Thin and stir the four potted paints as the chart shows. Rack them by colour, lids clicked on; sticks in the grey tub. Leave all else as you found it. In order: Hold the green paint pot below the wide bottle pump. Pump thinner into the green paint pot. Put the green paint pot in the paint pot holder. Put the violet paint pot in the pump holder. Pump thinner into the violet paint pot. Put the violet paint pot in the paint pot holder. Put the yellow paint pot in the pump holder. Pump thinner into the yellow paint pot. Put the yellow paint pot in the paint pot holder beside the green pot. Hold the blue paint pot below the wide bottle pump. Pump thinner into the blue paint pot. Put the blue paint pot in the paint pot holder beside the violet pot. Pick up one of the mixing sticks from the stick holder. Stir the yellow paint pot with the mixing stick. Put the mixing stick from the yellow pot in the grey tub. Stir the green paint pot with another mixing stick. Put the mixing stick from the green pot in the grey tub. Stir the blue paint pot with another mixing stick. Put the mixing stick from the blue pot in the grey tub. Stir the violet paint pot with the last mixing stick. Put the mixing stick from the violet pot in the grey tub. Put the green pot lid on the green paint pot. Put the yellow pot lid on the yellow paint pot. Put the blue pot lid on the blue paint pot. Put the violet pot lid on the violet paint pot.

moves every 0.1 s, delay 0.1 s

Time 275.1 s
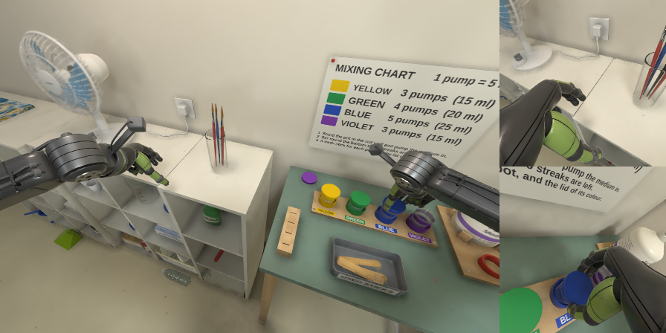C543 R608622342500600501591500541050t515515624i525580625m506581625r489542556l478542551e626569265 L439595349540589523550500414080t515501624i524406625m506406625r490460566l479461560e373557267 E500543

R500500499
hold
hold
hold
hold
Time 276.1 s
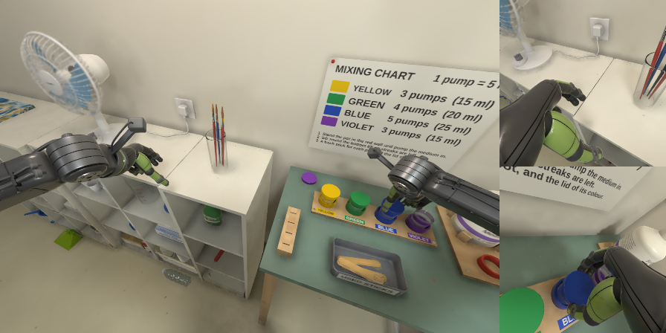C543 R609624343501600503591498541050t515515624i524580625m506580624r489542556l478542551e627569266 L440595350540589523550500414080t515501624i524406625m506406625r490460566l479461560e373557267 E500543

R500511498
R500505498
R499500498
R500494498
R500490498
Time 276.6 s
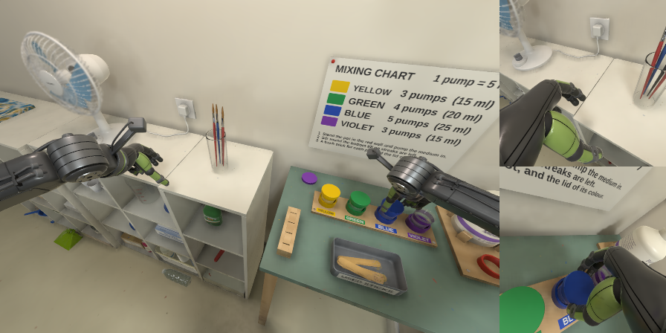C543 R608624343501600502591498541050t516514625i524580625m506580625r490543556l478542551e626569266 L440595350540589523550500414080t515501624i524406625m506406625r490460566l479461560e373558267 E500543

R500491499
hold
hold
Rt502537490i498481497m500482495
hold
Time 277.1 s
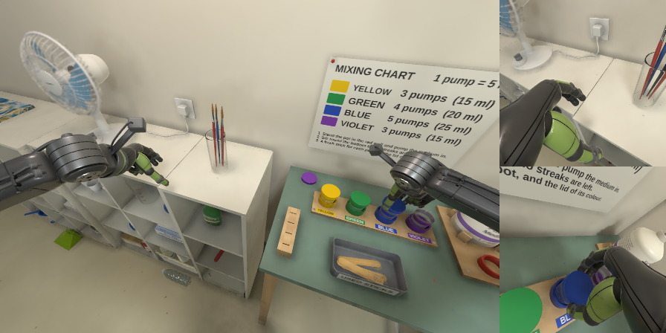C543 R608621342500600501591500541050t516515625i524580625m506580625r490543556l478542551e626568265 L440595349540589523550500414080t515501624i524406625m506406625r490460566l479461560e373557267 E500543

hold
hold
R499499499
hold
hold
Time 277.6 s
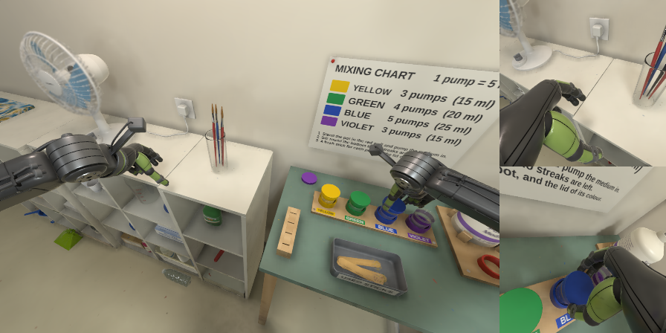C543 R608621342500600501591500541050t515515624i525580625m505580625r490543556l478542551e626568265 L439595349540589523550500414080t515501624i524406625m506406625r490460566l479461560e373557267 E500543

hold
R500494499
R500489499
R500487499
R499488499
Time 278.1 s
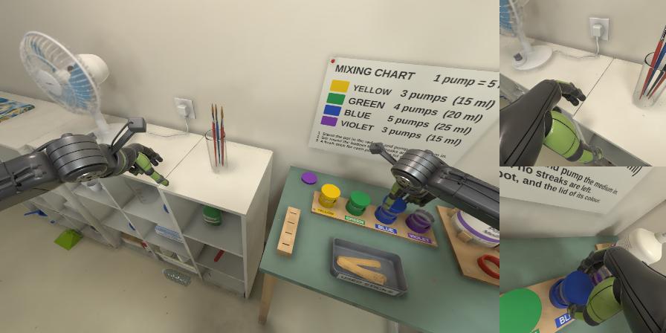C543 R608619342500600501591500541050t515515624i525580625m505580625r490543556l478542551e626568265 L439595349540589523550500414080t515501624i524406625m506406625r490460566l479461560e373557267 E500543

R500490499
R500492499
hold
hold
hold
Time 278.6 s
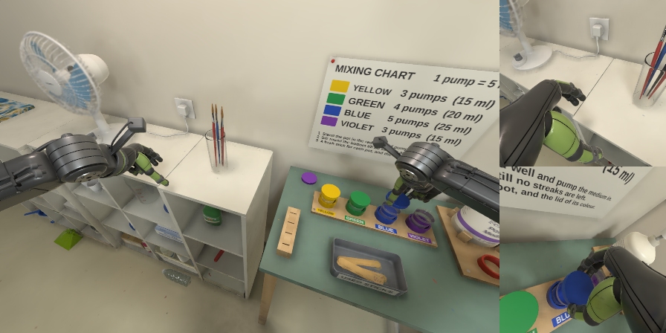C543 R608615342500600501591500541050t515515624i525580625m505580625r490543556l478542551e627567265 L439595349540589523550500414080t515501624i524406625m506406625r490460566l479461560e373557267 E500543

R500506500497500500500
R501513500494500499500
R500516500495500499500
R500514500
R500511499499500500500
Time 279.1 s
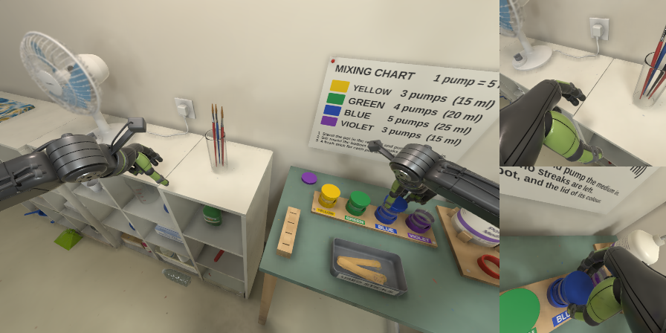C543 R608620342500600495591501541050t515515624i525580625m505580625r490543556l478542551e625569268 L439595349540589523550500414080t515501624i524406625m506406625r490460566l479461560e373557267 E500543

R500507499
R499503499
R499501499
Rt504537490m501481494
hold
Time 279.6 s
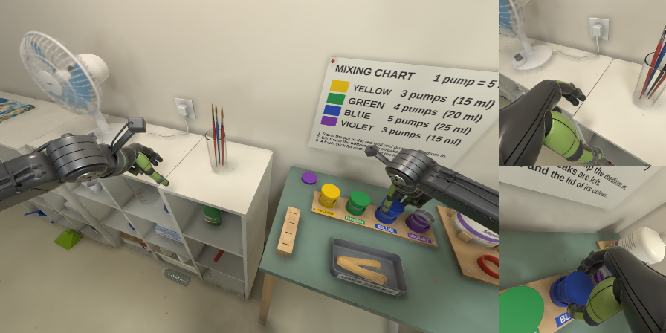C543 R608623343501600495591502541050t515515624i525580625m505580625r490543556l478542551e625570268 L440595349540589523550500414080t515501624i524406625m506406625r490460566l479461560e373557267 E500543

hold
hold
R499505499
R499509499
R499513498
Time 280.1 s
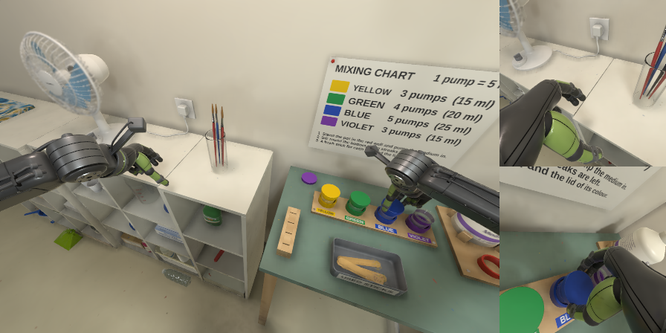C543 R608624343501600495591501541050t516514625i525580625m506580625r490543556l478542551e625570268 L440595349540589523550500414080t515501624i524406625m506406625r490460566l479461560e373557267 E500543

R498516498
R498515498t502537489m500483496
hold
R500497499t503534489i498480496m500482496e501495501
R500490498
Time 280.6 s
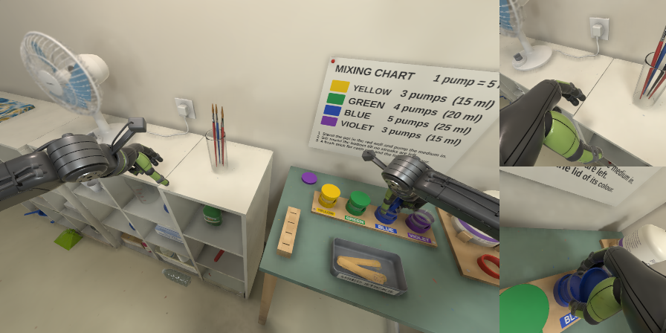C543 R608628343501600495591501541041t515520624i524577625m506577624r490543556l478542551e624572268 L440595350540589523550500414080t515501624i524406625m506406625r490460566l479461560e373557267 E500543

R500485499
R500484499
R500489499t503527493i498485497m499486496r500500499
R500494499t503526493i498486497
Rt503530492i498484497m500485496
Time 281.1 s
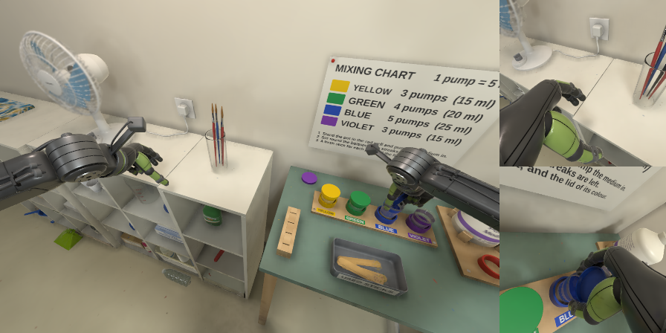C543 R608622342501600494591502541042t515519624i525576625m506576625r490543556l478542551e625569268 L440595349540589523550500414080t515501624i524406625m506406625r490460566l479461560e373557267 E500543

Rt503533490i498482496m500483495
Rt503535489
hold
Rm500483495
R500501499
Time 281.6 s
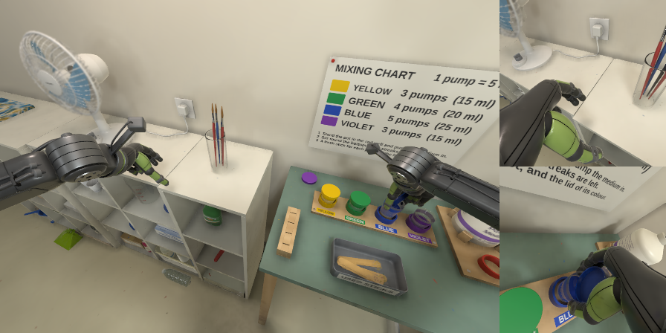C543 R608622342500600494591502541041t516519624i525576625m506576625r490543556l478542551e625569268 L439595349540589523550500414080t515501624i524406625m506406625r490460566l479461560e373557267 E500543

R501504498
R501507498
R501507499
R500507499
R500506499
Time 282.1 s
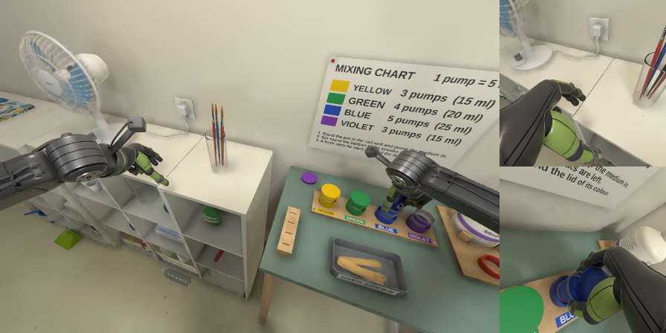C543 R609625342500600494591502541041t516519624i525576625m506576625r490543556l478542551e625569268 L439595349540589523550500414080t515501624i524406625m506406625r490460566l479461560e373557267 E500543

R499504499
R499501499
R500500499
hold
hold
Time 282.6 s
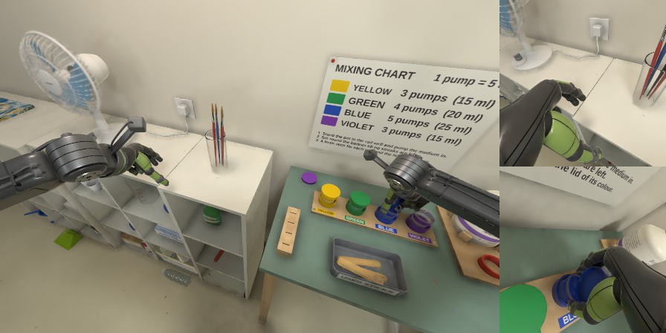C543 R609627342500600494591502541041t516519624i525576625m506576625r490543556l478542551e625570268 L440595349540589523550500414080t515501624i524406625m506406625r490460566l479461560e373557267 E500543

Rt501524494i498488498m500488497
Rt500506500i500497500m500497500
Rt500499500i500502500m500501500
Rt500497500i500504500m500503500
Rt500493500i500507500m500507500r500499501l500500501
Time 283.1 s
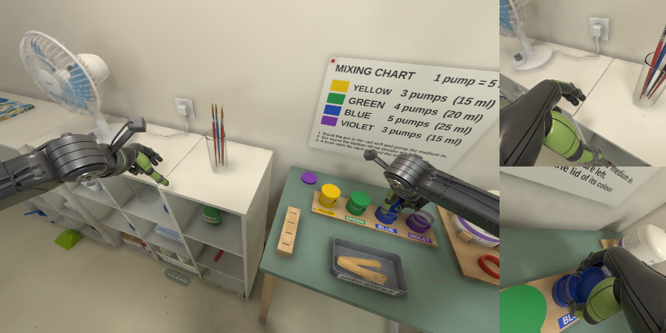C543 R609627342501600494591502541044t516517625i525577625m506576625r490543556l478542551e625570268 L440595349540589523550500414080t515501624i524406625m506406625r490460566l479461560e373557267 E500543

Rt500481499i499516500m500519500r500498504l500498503
Rt499485499i499512500m500514500r500499504l501498505
Rt499492500i499506500m500507500r500499507l501499503
Rr500499505l501498503
Rr500500503l501498503
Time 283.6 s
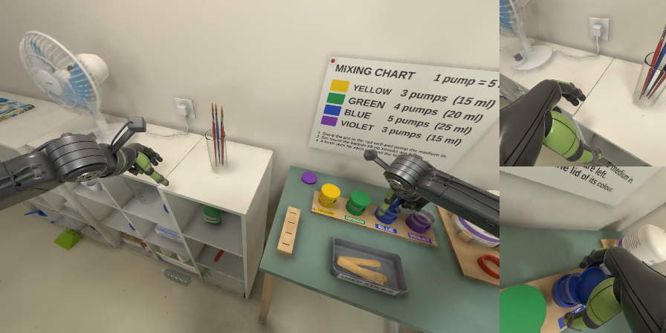C543 R609627342500600494591502541077t515500624i524592626m506593625r490541561l478540555e625570268 L440595349540589523550500414080t515501624i524406625m506406625r490460566l479461560e373557267 E500543

Rt500501500r500500502
Rr500500502
Rl500500501
Rr500500501
Rl500501501
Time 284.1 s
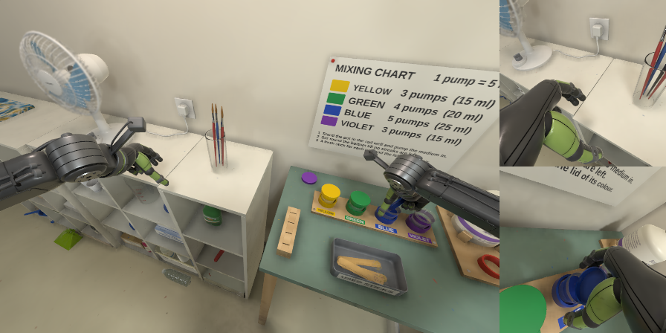C543 R609627342500600494591502541075t515501624i524592626m506592625r490540565l479538558e625570268 L440595349540589523550500414080t515501624i524406625m506406625r490460566l479461560e373557267 E500543

hold
R499497499
R499494499
R500491499
R500488499
